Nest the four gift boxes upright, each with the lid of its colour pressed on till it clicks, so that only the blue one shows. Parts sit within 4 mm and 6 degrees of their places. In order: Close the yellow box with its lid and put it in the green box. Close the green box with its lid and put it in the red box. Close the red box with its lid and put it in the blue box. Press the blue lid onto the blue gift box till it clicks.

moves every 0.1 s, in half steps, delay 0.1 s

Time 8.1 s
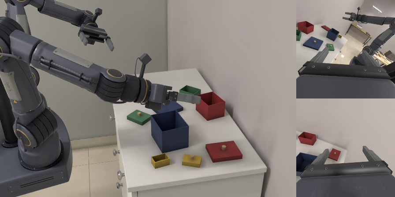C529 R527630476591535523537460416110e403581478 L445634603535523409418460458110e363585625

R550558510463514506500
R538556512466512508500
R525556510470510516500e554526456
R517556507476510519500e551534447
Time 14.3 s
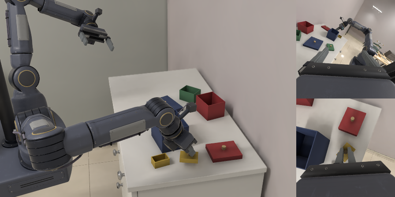C529 R527682484540585534564500423012e434634426 L445634603535523409418460458110e363584625

R465476498500464500500
R465480498500464500500
R463484494500466500500
R461488493500466500500
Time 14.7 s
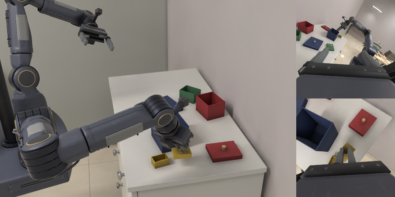C529 R520677483530585543582500443012e432638423 L445634603535523409418460458110e363585625

R461490495500468500500
R474494498500480500500
hold
hold
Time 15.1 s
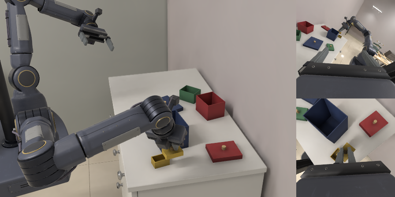C529 R513676482522585548591500459012e431640422 L445634603535523409418460458110e363585625

hold
R472504507
R448508513
R452512511
